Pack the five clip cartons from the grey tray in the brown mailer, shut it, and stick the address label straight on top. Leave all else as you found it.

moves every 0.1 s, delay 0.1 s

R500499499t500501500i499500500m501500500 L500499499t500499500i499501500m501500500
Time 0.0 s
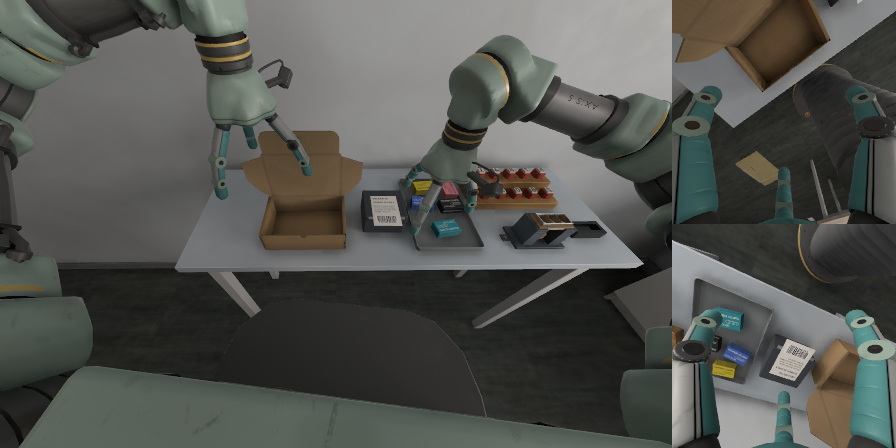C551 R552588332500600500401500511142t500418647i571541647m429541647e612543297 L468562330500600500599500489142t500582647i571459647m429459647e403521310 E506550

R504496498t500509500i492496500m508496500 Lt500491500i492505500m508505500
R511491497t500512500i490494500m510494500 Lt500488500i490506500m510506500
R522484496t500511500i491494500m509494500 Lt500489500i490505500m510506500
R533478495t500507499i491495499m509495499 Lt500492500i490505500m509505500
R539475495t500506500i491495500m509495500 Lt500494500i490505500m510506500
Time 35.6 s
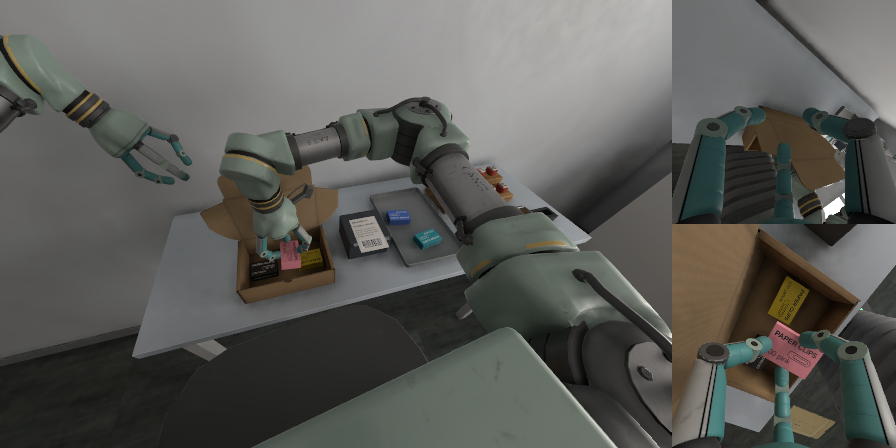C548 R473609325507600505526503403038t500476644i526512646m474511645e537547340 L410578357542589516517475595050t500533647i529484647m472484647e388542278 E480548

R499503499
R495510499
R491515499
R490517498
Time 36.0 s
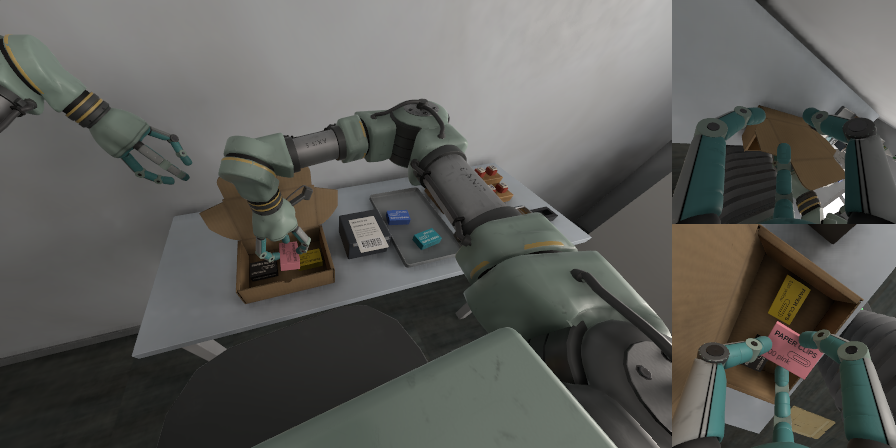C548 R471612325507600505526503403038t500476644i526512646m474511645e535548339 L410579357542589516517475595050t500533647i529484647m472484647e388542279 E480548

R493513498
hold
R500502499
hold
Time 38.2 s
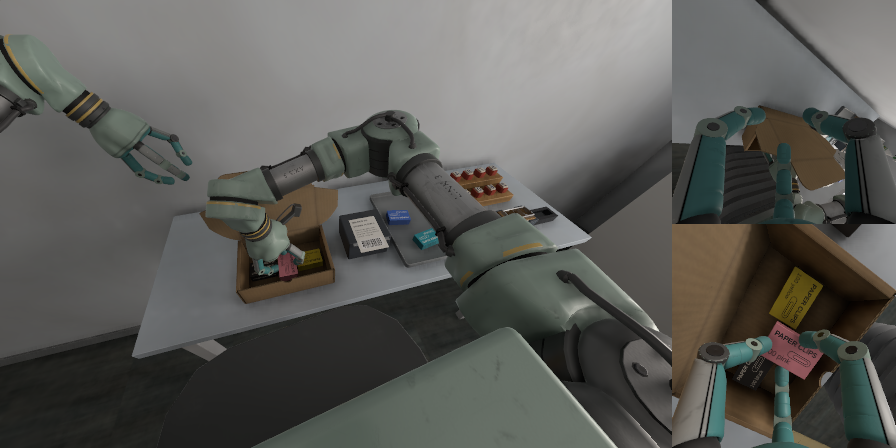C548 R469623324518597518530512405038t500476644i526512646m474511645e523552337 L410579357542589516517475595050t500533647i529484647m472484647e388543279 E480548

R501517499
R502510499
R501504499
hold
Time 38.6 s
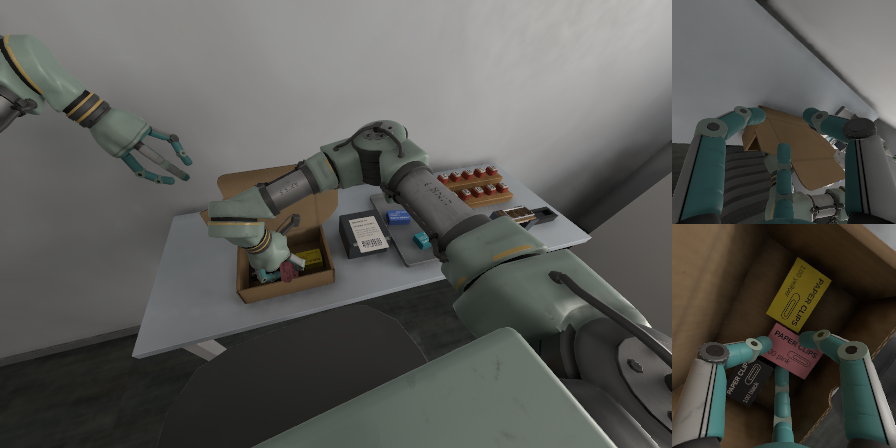C548 R469629324519596519530513405038t500476644i526512646m474511645e522555336 L410579357542589516517475595050t500533647i529484647m472484647e388542278 E480548

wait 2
Rm507499498
Rt500496501i496501498m502502499
Rt500487502i505506500m493507501
Rt500481503i511510501m488510502
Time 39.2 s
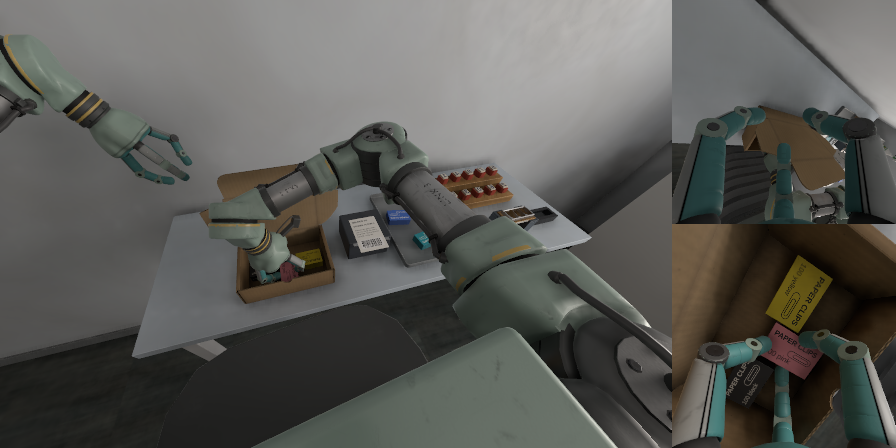C548 R469629324519596519530513405039t500475644i527512646m474511645e522555336 L410579357542589516517475595050t500533647i529484647m472484647e388543279 E480548

Rt500484501i512509501m487510501
Rm492506500
Rt500497500i504502500
hold
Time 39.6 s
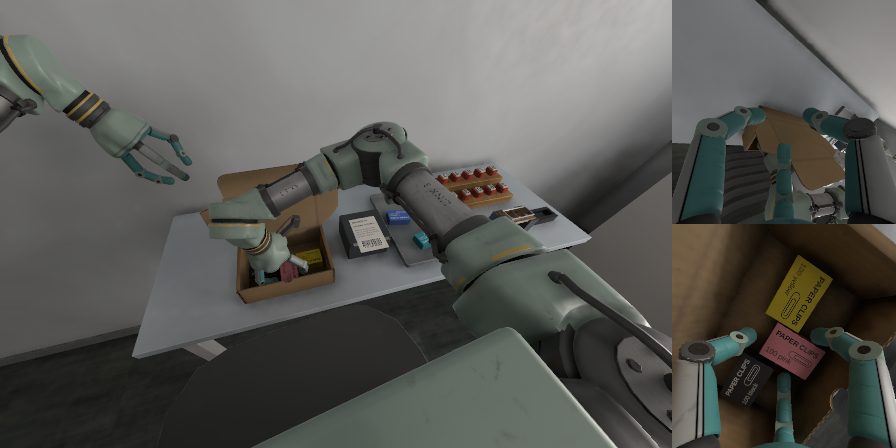C548 R469629324519596519530513405072t500456646i538522647m462522646e522555336 L410579357542589516517475595050t500533647i529484647m472484647e388543279 E480548

R501498500
R501497500
R501495500
R501485499
R502473499
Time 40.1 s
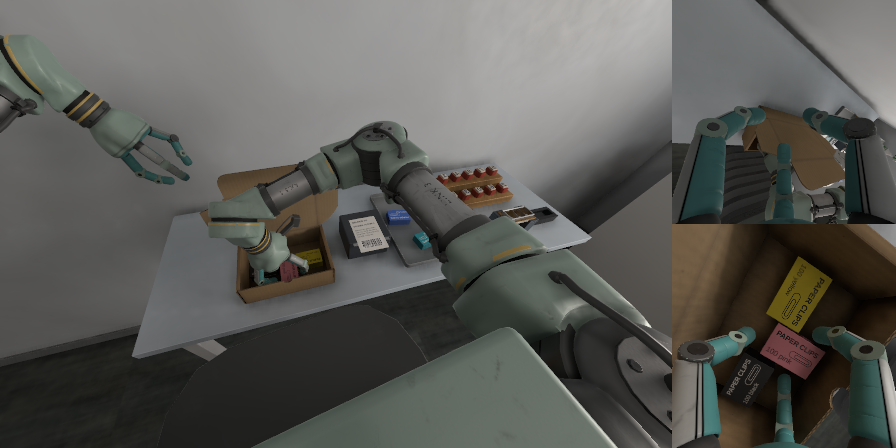C548 R469628324519596519530513405074t500455647i539522647m461523646e522554336 L410579357542589516517475595050t500533647i529484647m472484647e388543279 E480548

R506457500500499500500
R513448502499499500500
R530454507498497501500
R548466512497496502500
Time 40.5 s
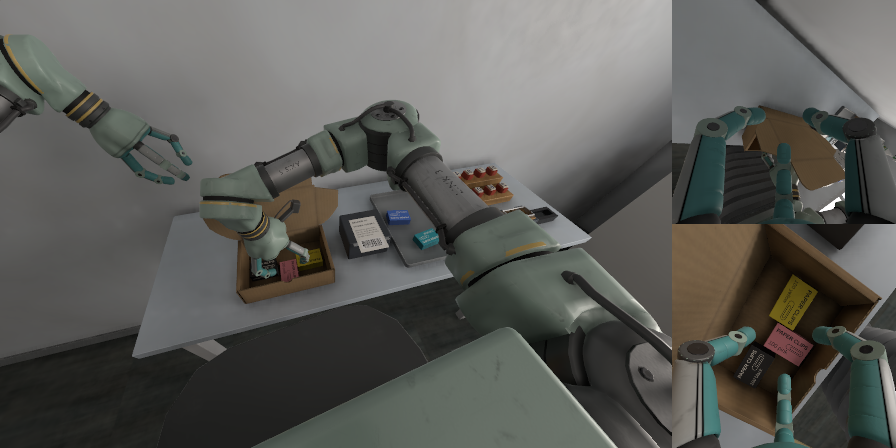C548 R471616324518596519530513406074t500455647i539522647m461523646e524547337 L410579357542589516517475595050t500533647i529484647m472484647e388542279 E480548

R563479515496495503500
R569485517496495503500
R570487517496495503500
R570488517496495502500
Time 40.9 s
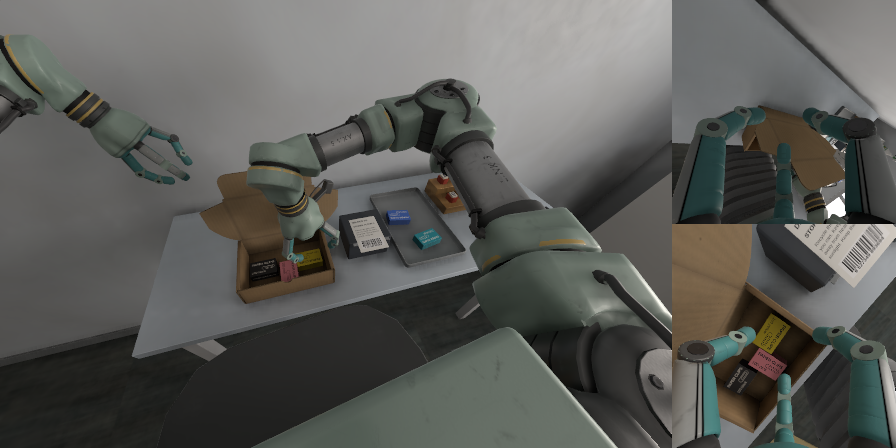C548 R493608330513598515536510407074t500455647i539522647m461523646e551540340 L410579357542589516517475595050t500533647i529484647m472484647e388543278 E480548

R569488517496495502500
R569489518496495502500
R568491521496495503500
R567493524496495503500
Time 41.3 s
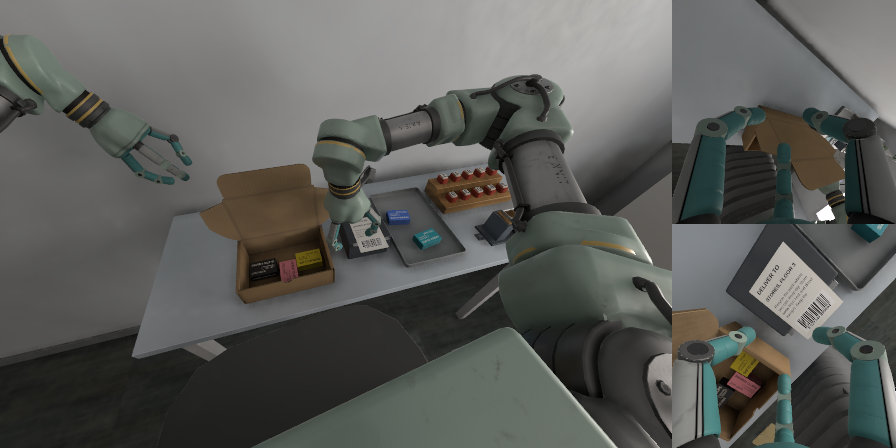C548 R515605336510599512541507409074t500455647i539522647m461523646e579538335 L410579357542589516517475595050t500533647i529484647m472484647e388543279 E480548

R565498530496495503500
R561502535496494503500
R557508540496494503500
R552512545496494503500
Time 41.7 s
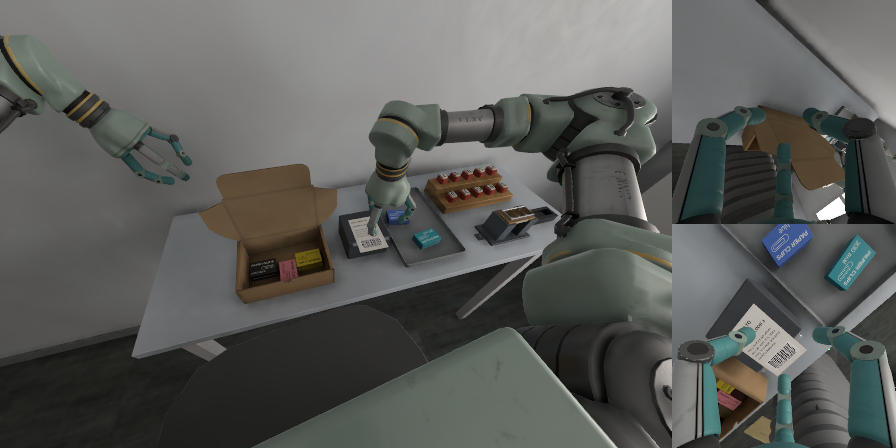C548 R533605345506600507546504411074t500455647i539522647m461523646e596540328 L410578357542589516517475595050t500533647i529484647m472484647e387543279 E480548

R547517549496494502500
R542521552496494502500
R535525551496495502500
R529528548497495502500
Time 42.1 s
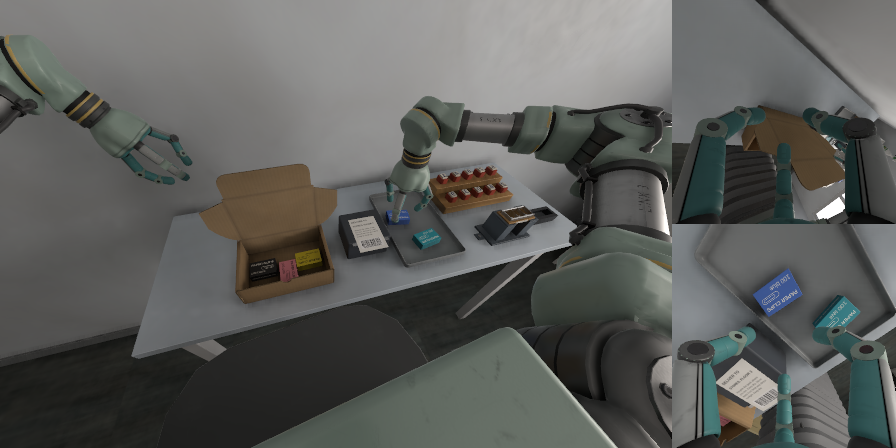C548 R550612364502600502552500415074t500455647i539522647m461523646e606545322 L410579357542589516517475595050t500533647i529484647m472484647e387543279 E480548

R520528535
R512525521500498501500
R505516509
R501508502
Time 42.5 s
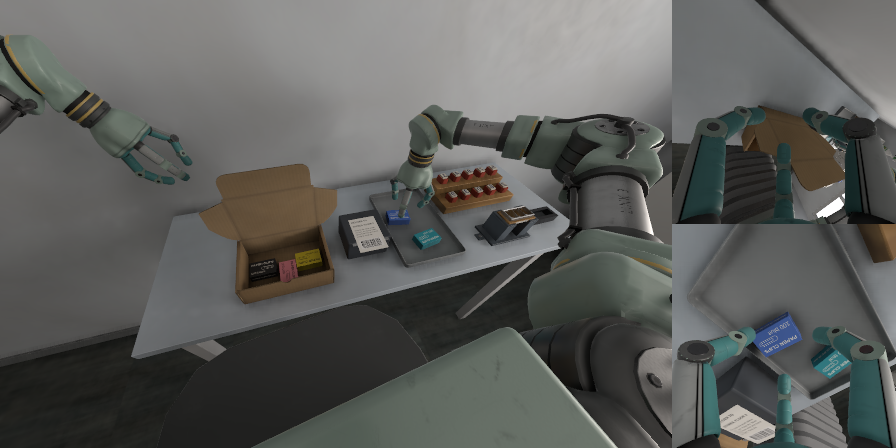C548 R555621373500600500554500416074t500455647i539522647m461523646e604549323 L410579357542589516517475595050t500533647i529484647m472484647e387542278 E480548

hold
hold
hold
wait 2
R499498498
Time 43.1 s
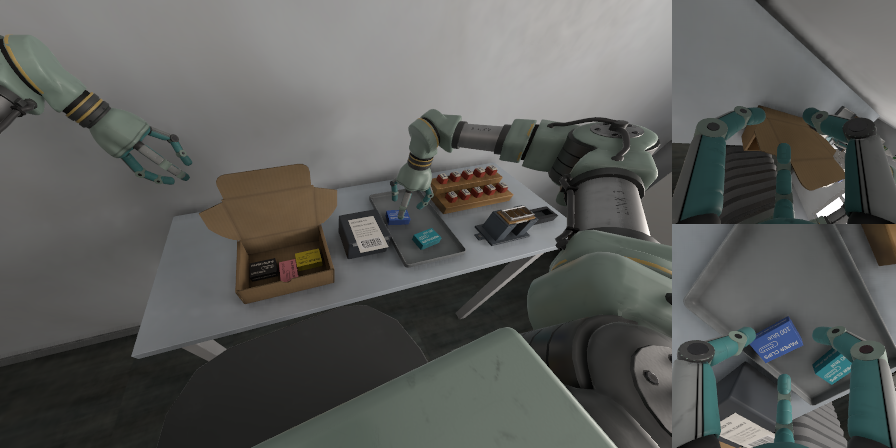C548 R555622373500600500554500416074t500455647i539522647m461523646e604549323 L410578357542589516517475595050t500533647i529484647m472484647e387543278 E480548

R498497498
hold
hold
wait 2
R499510498t500509500i493496500m507496500
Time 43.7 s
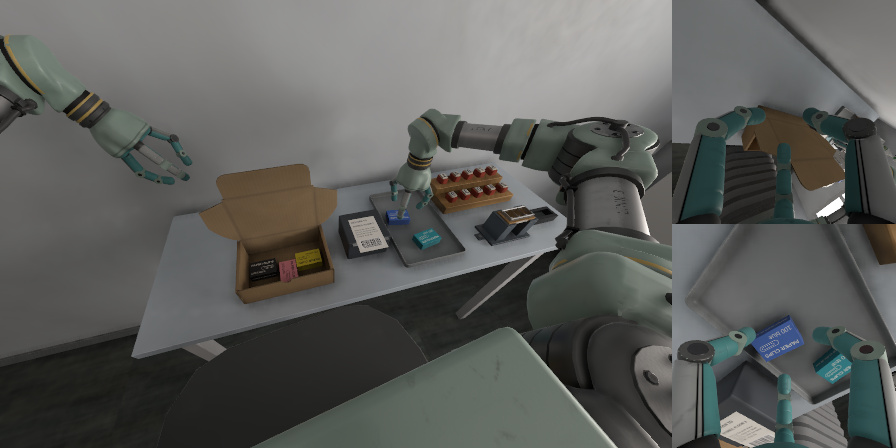C548 R555621373500600500554500416074t500455647i539522647m461523646e604549324 L410578357542589516517475595050t500533647i529484647m472484647e387543278 E480548

R499521498500499500500t500512500i490494500m510494500
R499529498t500512500i490494500m510494500
R500526499t500506500i494497500m509495500
R500517499t500505500i495498500m504497500
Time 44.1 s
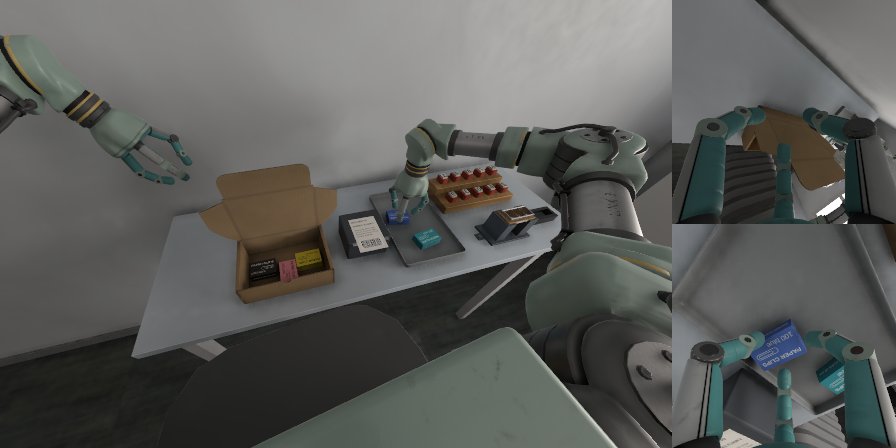C548 R554628373500600500555500417051t500467647i529517647m471517646e603552324 L410578357542589516517475595050t500533647i529484647m472484647e387543279 E480548

Rt500501500i499500500m500499500
Rt500505498i496497498m504496498
Rt500508497i492495497m508493497
Rt500510497i490494496m511492496
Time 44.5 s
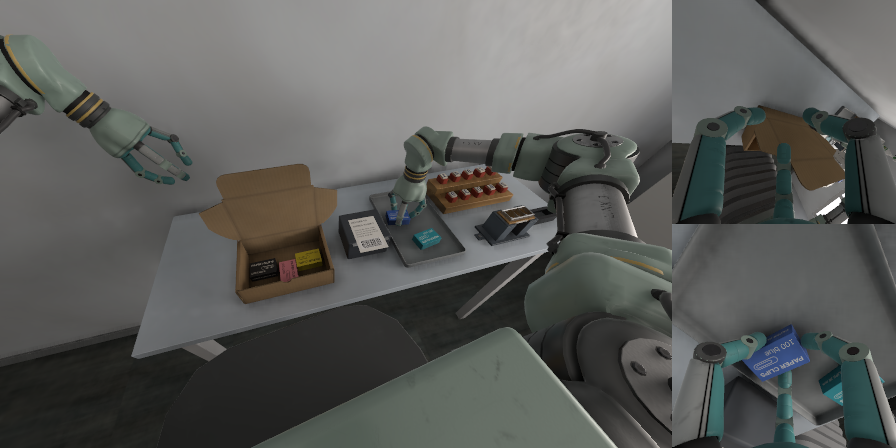C548 R555632373500600500555500417045t500469646i525514645m472517646e603554324 L410578357542589516517475595050t500533647i529484647m472484647e387543279 E480548

Ri492496497
Ri493496498
R500497499
R500487499m510491497
R500475497500501500500
R498460490500504500500
R497451481500507500500
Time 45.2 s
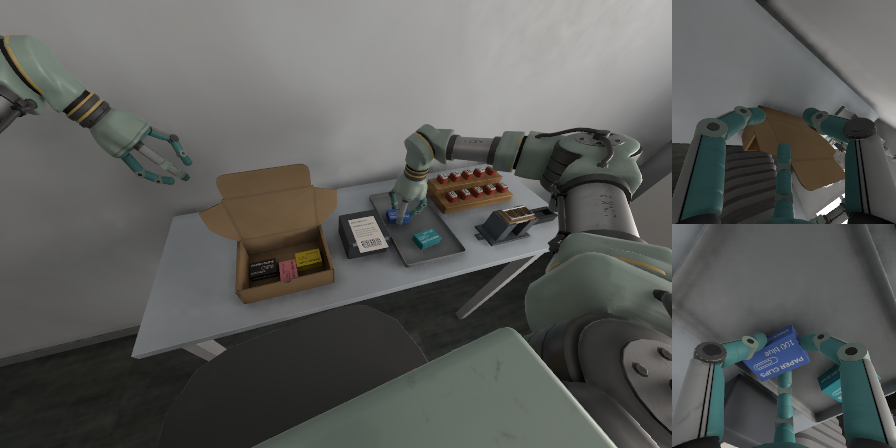C548 R555627373500600500555500416045t500469646i524514645m473517646e604551323 L410579357542589516517475595050t500533647i529484647m472484647e387542278 E480548

R493449467500513500500
R488453457500518500500
R480460452500522500500
R472467453500524500500
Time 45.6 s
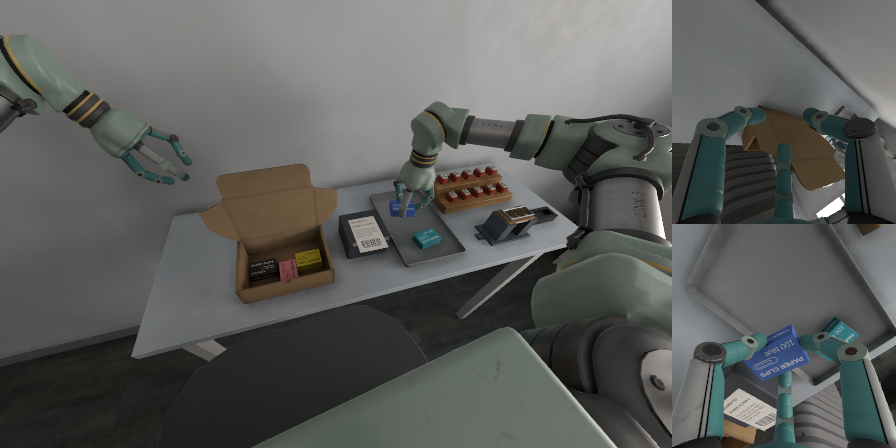C548 R552612363500600500542500409045t500469646i524514646m473517646e609546319 L410578357542589516517475595050t500533647i529484647m472484647e387543278 E480548

R462475457499524500500
R454482461499524500500m509490496
R446489466499524500500e466494524
R441494469499524500500
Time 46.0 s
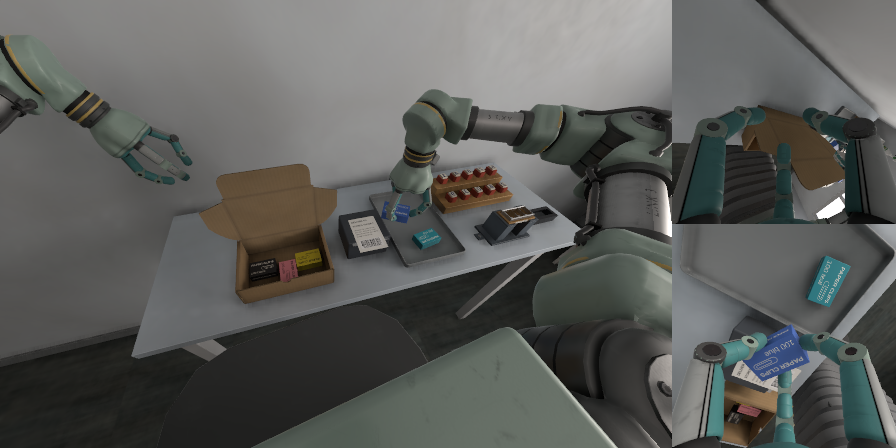C548 R542605351500600500519500402045t500469646i524514645m472517646e606544321 L410578357542589516517475595050t500533647i529484647m472484647e387543279 E480548

R437499473500523500500
R435503476500522500500
R433505478500522500500
R433506479500522501500
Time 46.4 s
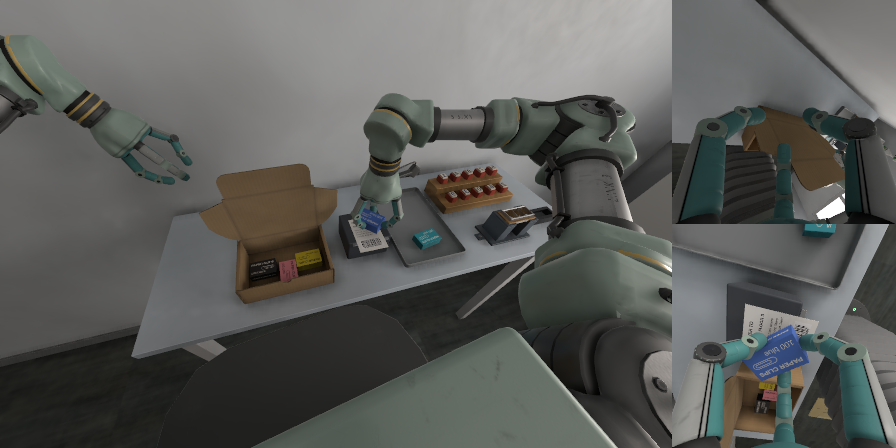C548 R522604342500600500493500400045t500469647i524514645m472516646e592543331 L410579357542589516517475595050t500533647i529484647m472484647e387542279 E480548

R433506480500522501500
R433506480500522501500
R433506480500522501500
R434506479500522500500
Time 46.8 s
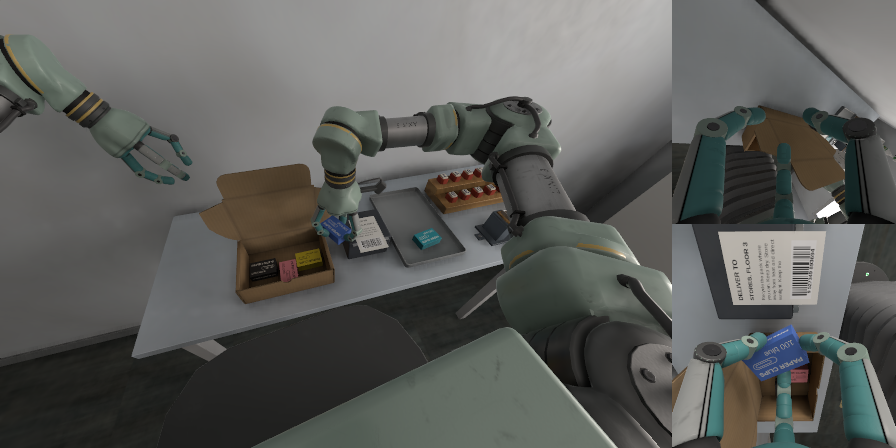C548 R498607335500600500466500406045t500469647i524514645m472516646e565548340 L410578357542589516517475595050t500533647i529484647m472484647e388542278 E480548

R434506480500521500500
R435506480500521500500
R436506481500520501500
R441505481500520501500
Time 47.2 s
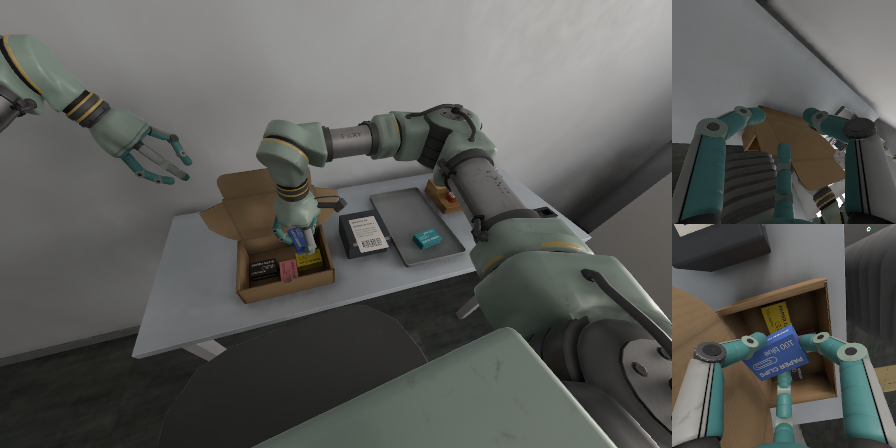C548 R476609329501600500444500417045t500469647i524514645m472516646e542551340 L410579357542589516517475595050t500533647i529484647m472484647e388542278 E480548

R452504484500516501500
R464502488501512501500
R479501493500507501500i495497498
hold
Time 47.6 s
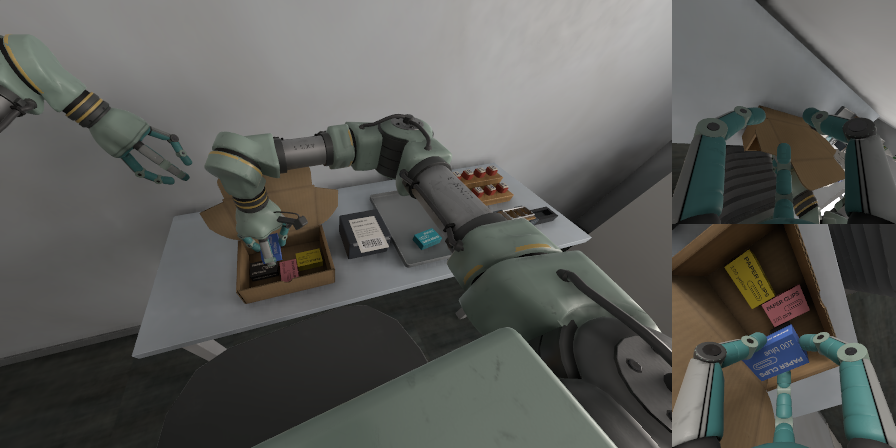C548 R460611324500600500430500428045t500469647i524514645m472516646e528554338 L410579357542589516517475595050t500533647i529484647m472484647e388542278 E480548

hold
hold
hold
hold
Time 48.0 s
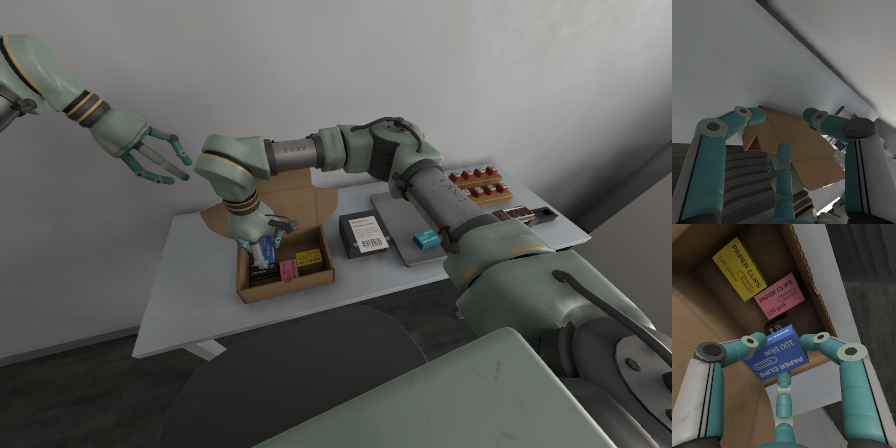C548 R458611323500600500429500430045t500469647i524514645m472516646e527554338 L410578357542589516517475595050t500533647i529484647m472484647e388542278 E480548

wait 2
R503499500
hold
R503499500
hold
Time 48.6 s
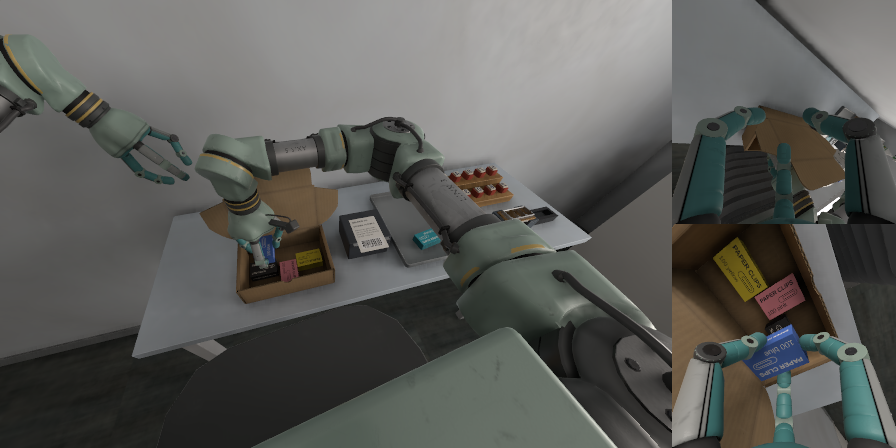C548 R459611324500600500429500430045t500469647i524514645m472516646e528554338 L410579357542589516517475595050t500533647i529484647m472484647e388542278 E480548

hold
Ri496497498m510490495
hold
R502504499500499500500
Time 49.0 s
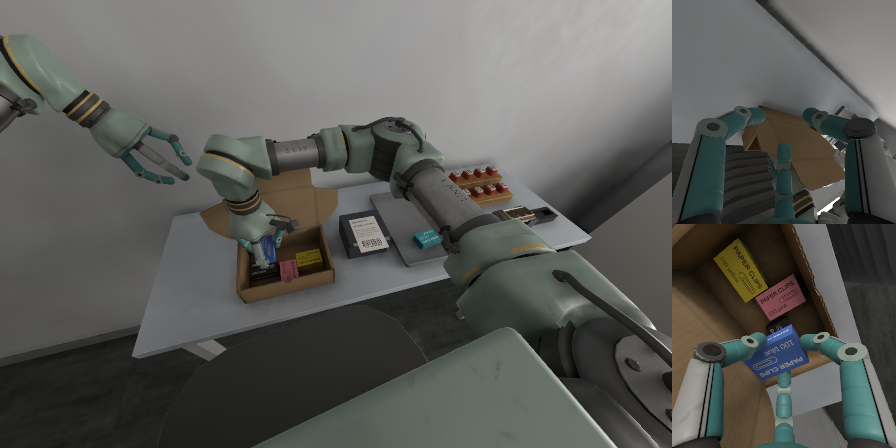C548 R459611324500600500429500430045t500469647i524514645m472516646e528554338 L410579357542589516517475595050t500533647i529484647m472484647e388542278 E480548

R502516498500497500500
R502527498500496500500
R502533498
R502531498
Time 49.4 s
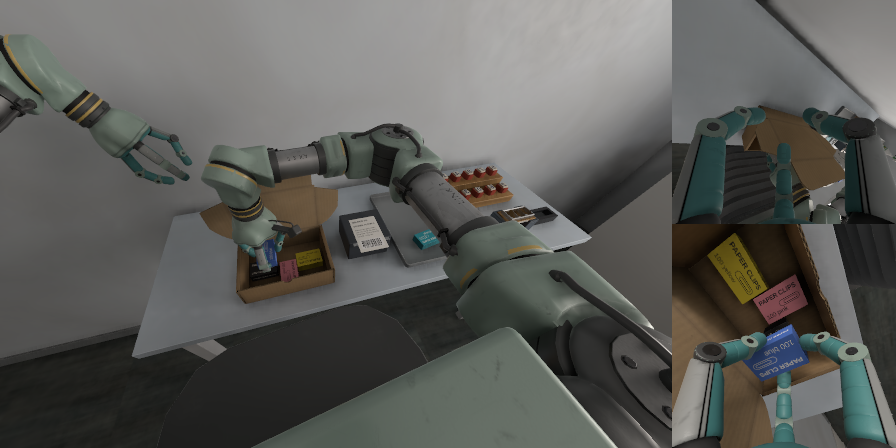C548 R459617323500600499431500428045t500469647i524514645m472516646e528557338 L410579357542589516517475595050t500533647i529484647m472484647e388542279 E480548

R501525499
R501516499
R501508499
Ri497497499m509490496
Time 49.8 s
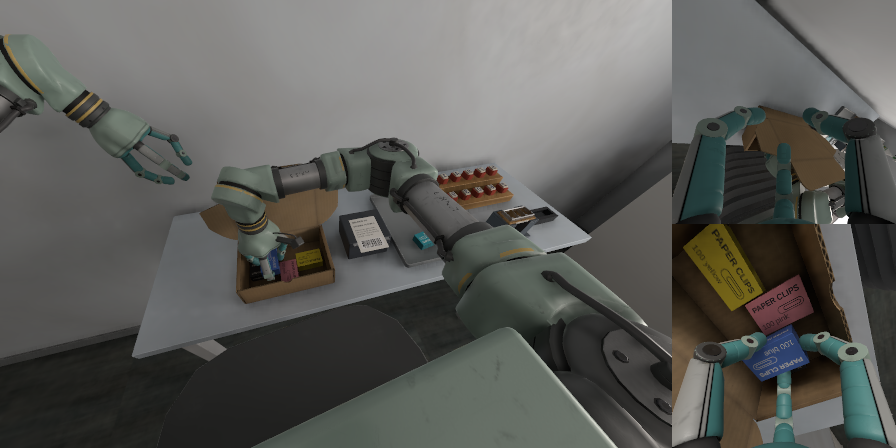C548 R459625323500600499432500427045t500469647i524514645m472516646e528563338 L410579357542589516517475595050t500533647i529484647m472484647e388542278 E480548

hold
hold
Rt500505498i498499499m505494498
Rt500501500i499500500m501499500
Rt500499500i501501500m499501500
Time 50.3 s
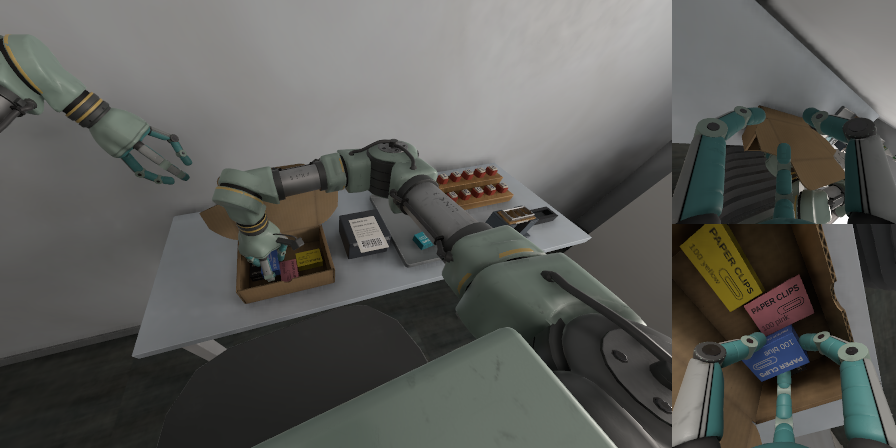C548 R459626323500600500432500427046t500468647i525514645m472517646e528564338 L410579357542589516517475595050t500533647i529484647m472484647e388542278 E480548

Rt500498500i502501500m498501500
Rt500496500i504502500m497501500
Rt500492500i507504500m494503500
Rt500489500i511506501m491505500
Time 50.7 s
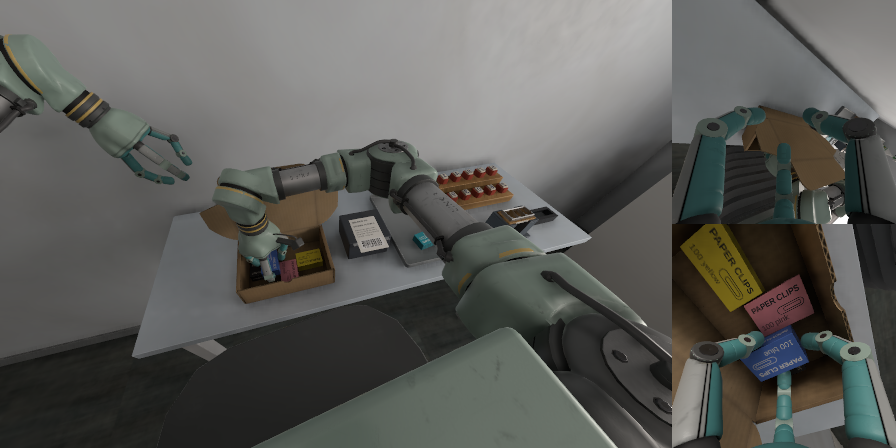C548 R459626323500600500432500427055t500463647i529516646m468519646e528564338 L410579357542589516517475595050t500533647i529484647m472484647e388542278 E480548

Rt500492500i510506501m493504500
hold
hold
Ri503502500
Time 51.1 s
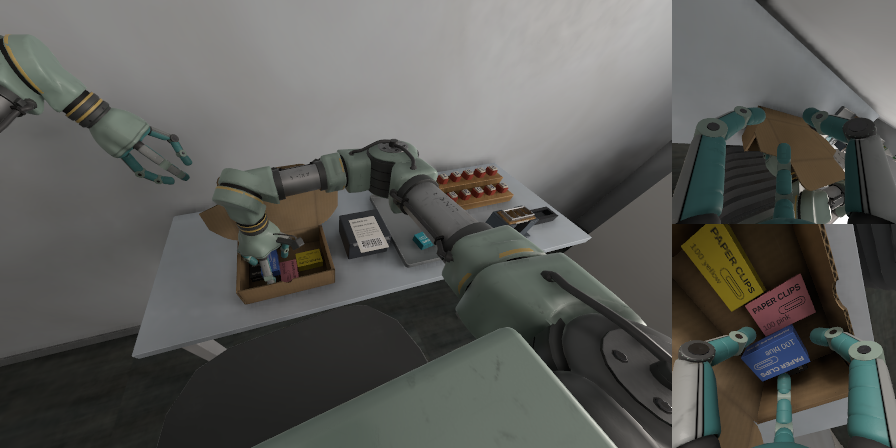C548 R459626323500600500432500427071t500456647i537521646m462522646e528564337 L410579357542589516517475595050t500533647i529484647m472484647e388542278 E480548

R501498499i503502500
R501492499i503502500
R501480499i503502500
R507468500500499500500
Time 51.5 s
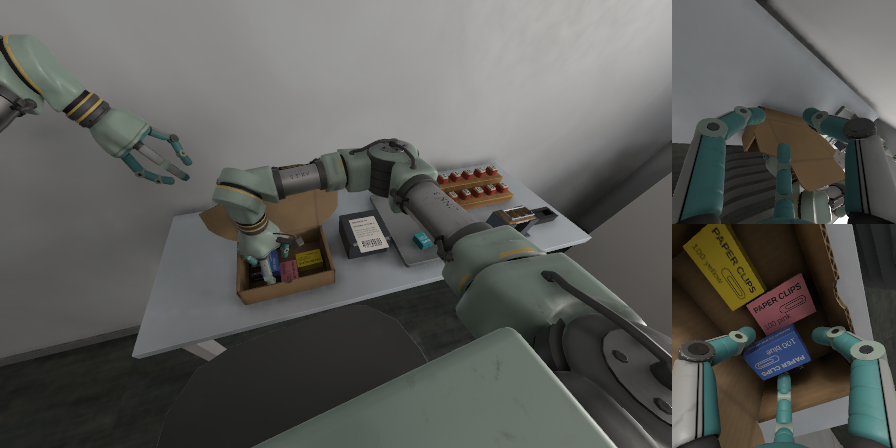C548 R459624323500600499432500427073t500455647i539523646m462522646e528562338 L410579357542589516517475595050t500533647i529484647m472484647e388542278 E480548

R519460503500497500500
R535463508500494500500i499499500
R552474513500492500500
R564486515500490500500
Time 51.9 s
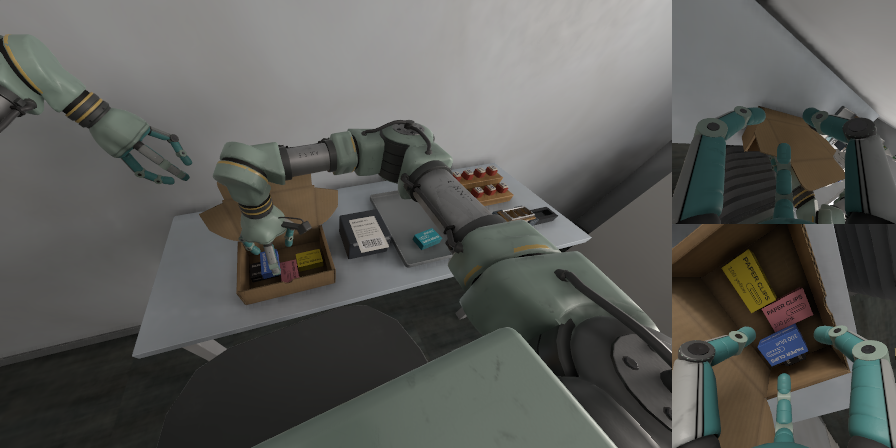C548 R468612326500600500435500424074t500455647i540523646m462522646e537554340 L410579357542589516517475595050t500533647i529484647m472484647e388542279 E480548

R570493516500489500500
R572495516500488500500
R572496517500488500500
R571496517500488499500
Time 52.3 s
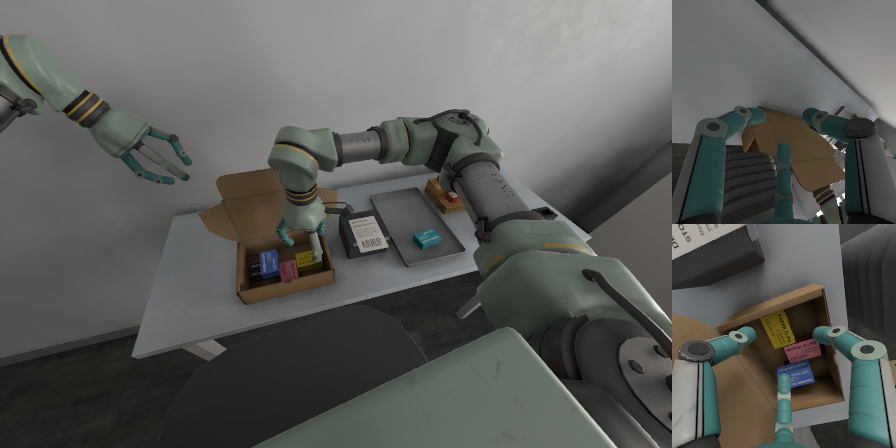C548 R491611331499600500446499416074t500455647i539522646m462522646e561551340 L410578357542589516517475595050t500533647i529484647m472484647e388543278 E480548

R571496516500488499500
R571496516500488499500
R571496516500488500500
R571496517500488500500
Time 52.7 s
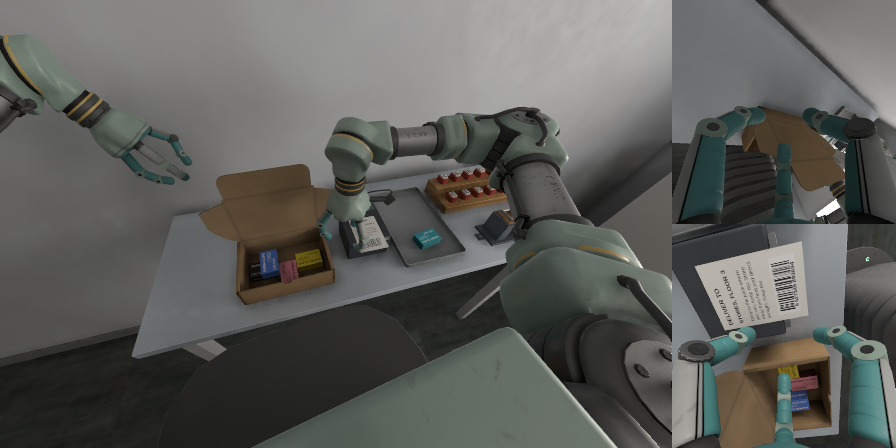C548 R514610337500600500458500409074t500455647i539522646m462522646e584549334 L410578357542589516517475595050t500533647i529484647m472484647e387543278 E480548

R571496516500488500500
R571497517500488499500
R571499516500488499500
R570503516500488499500
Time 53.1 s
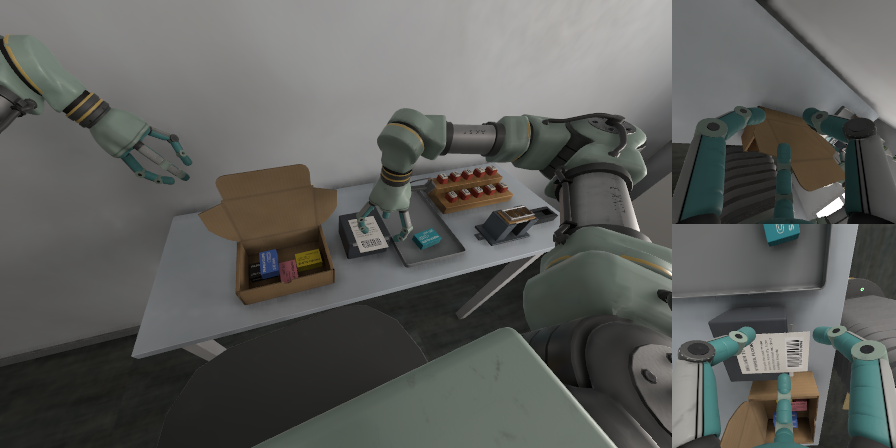C548 R534609342500600500469499405074t500455647i539522646m462522646e600548326 L410578357542589516517475595050t500533647i529484647m472484647e387543279 E480548

R570507516501488500500
R567512515501488500500
R563519514501489500500
R552524511500490499500
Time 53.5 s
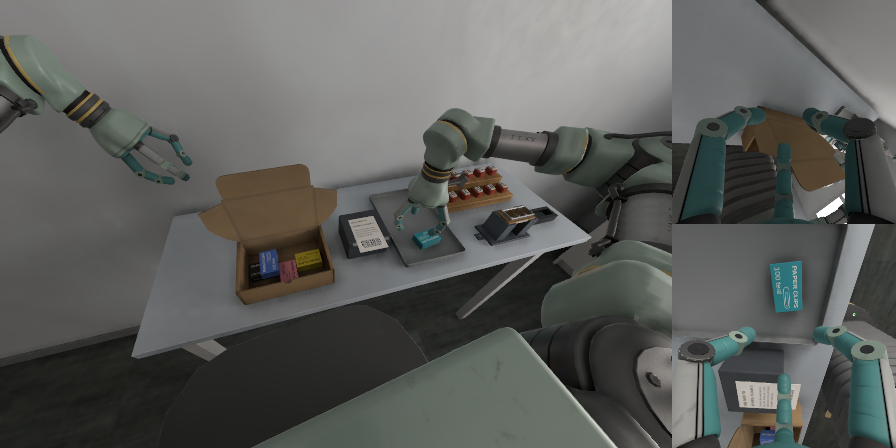C548 R559613348499600500484500401074t500455647i539522646m462522646e619550310 L410578357542589516517475595050t500533647i529484647m472484647e387543279 E480548

R534527507
R518523503500496499500
R506514500
R501506499
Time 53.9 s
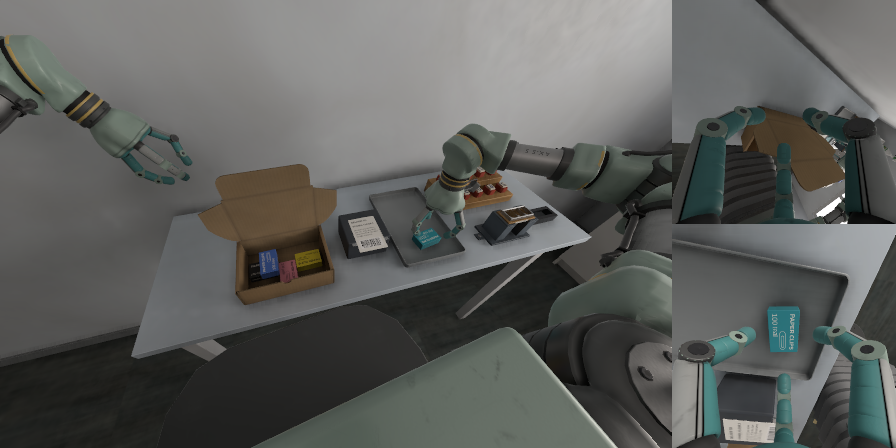C548 R568621350500600499490499401074t500455647i539522646m462522646e622553306 L410579357542589516517475595050t500533647i529484647m472484647e387543279 E480548

hold
hold
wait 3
R498498499
R497498498
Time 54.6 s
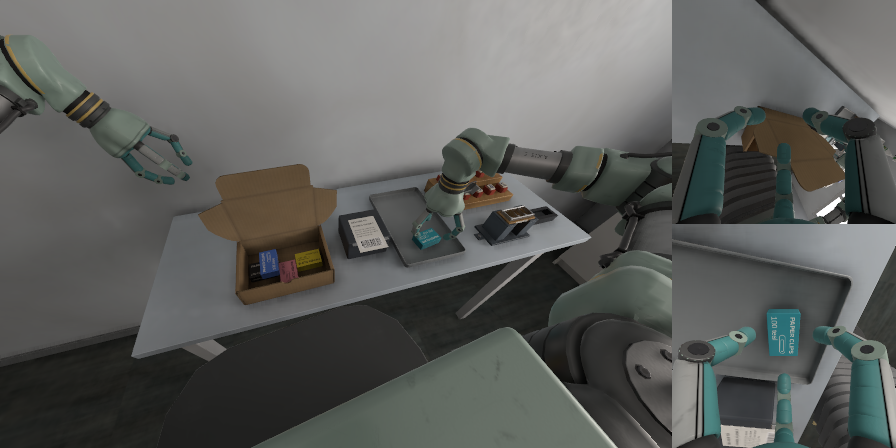C548 R568622350500600500490500401074t500455647i539522646m462522646e622553306 L410578357542589516517475595050t500533647i529484647m472484647e387543279 E480548

hold
hold
hold
R500510499t500503500i498499500m502499500
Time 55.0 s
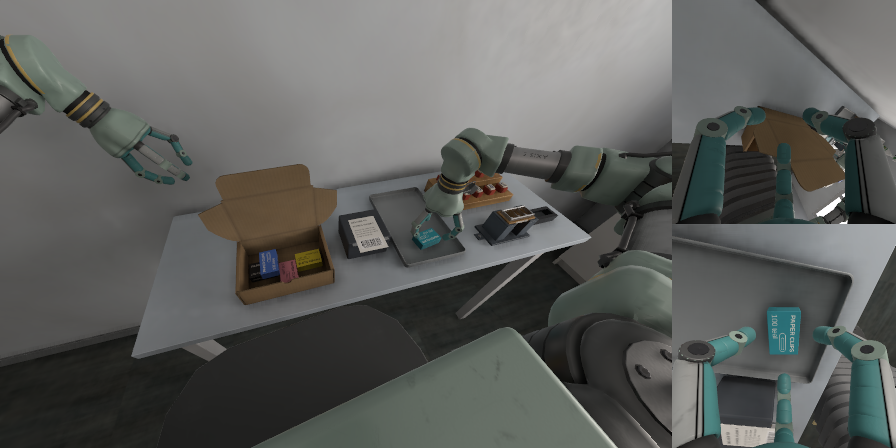C548 R568622350500600500490500401074t500455647i539522646m462522646e622553306 L410578357542589516517475595050t500533647i529484647m472484647e387543279 E480548

R500521499t500511500i491495500m509494500
R500528498t500512500i490494500m510494500e495505507
R499525499t500512500i490494500m510494500
R499516499t500506500i496498500m504498500
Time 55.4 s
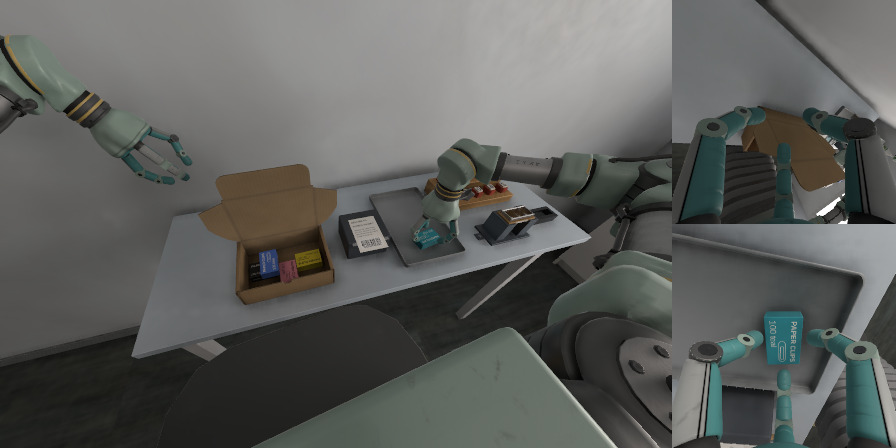C548 R568629350500600499490499401051t500468647i530517647m471517646e621555307 L410579357542589516517475595050t500533647i529484647m472484647e387543279 E480548

Rt500501500i499500500m501500500
Rt500504499i495496499m504498499
Rt500507497i491493497m508495497
Rt500509497i488492496m511494497
R500497499t500509497
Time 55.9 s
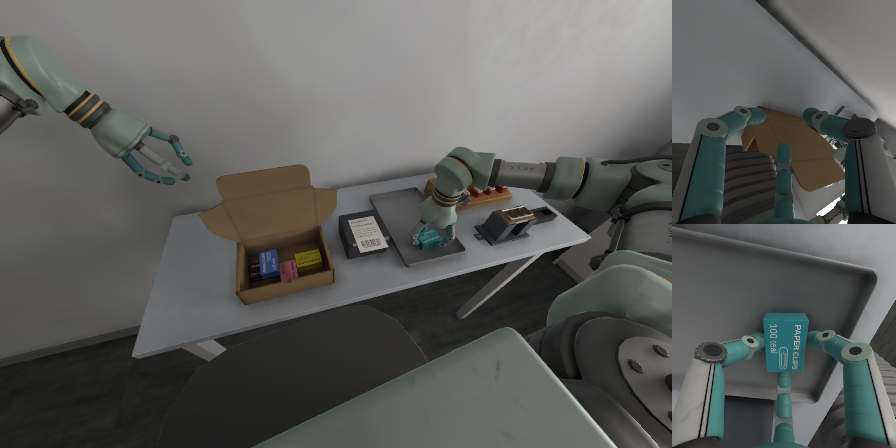C548 R568632350500600500490500401047t500470646i529517646m473515646e621555307 L410579357542589516517475595050t500533647i529484647m472484647e387543279 E480548

R499486499m509495497
R497473498
R488459493501501500500
R477452486
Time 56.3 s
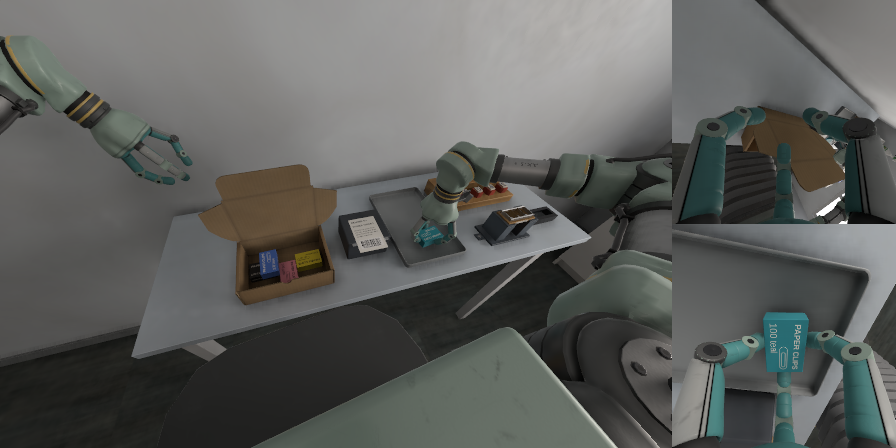C548 R567626350500600500490500401047t500470646i528517646m474515646e622554307 L410579357542589516517475595050t500533647i529484647m472484647e387543279 E480548

R462453479500502500500
R451458475500503500500
R442466473499504500500i490492496
R437471474500504500500
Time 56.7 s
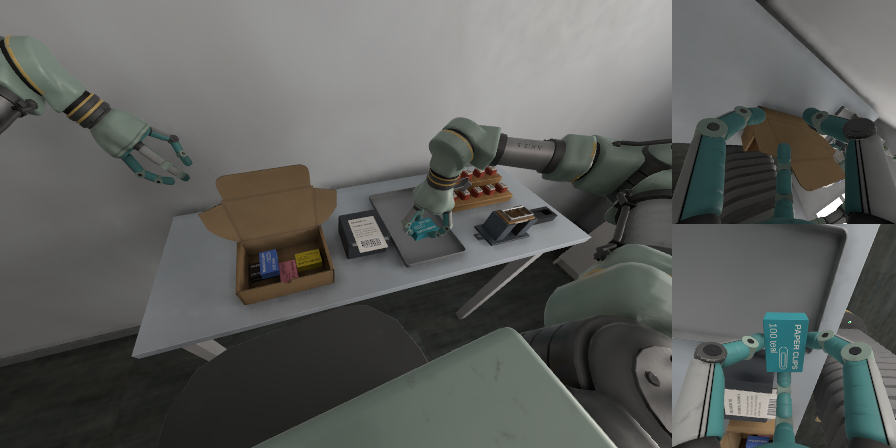C548 R555613344500600500487500401047t500470646i528517646m474515646e619550310 L410579357542589516517475595050t500533647i529484647m472484647e387543279 E480548

R434477476500504500500e454486540
R432482479500503500500
R430488482500504500500
R428493484499504500500
